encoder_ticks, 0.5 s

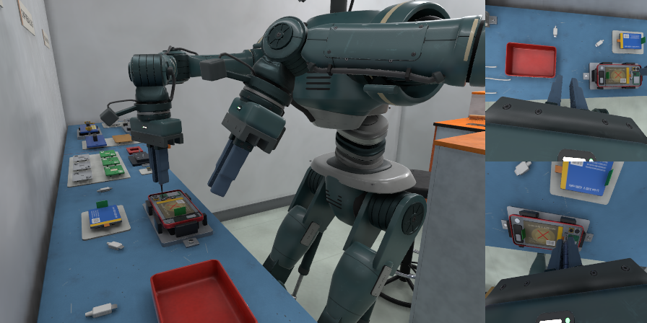R joints 89 13 -91 84 -91 88 -132, 472 -4 81, -1 0 -100, 39 -92 0, 9. L joints 83 69 -80 131 -113 75 53, 437 232 135, 49 -11 -87, -20 -98 1, 16. Torso joints 381. Base. Camera 592 630 290, -42 -86 -28, -90 44 -2
3057,2198,1008,3004,1014,3054,543,9,2989,2831,1138,3544,761,2902,2653,16,381,0,0,2048

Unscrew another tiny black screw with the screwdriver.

3061,2198,1012,3004,1019,3061,485,0,2989,2831,1138,3544,761,2903,2653,16,381,0,0,2048
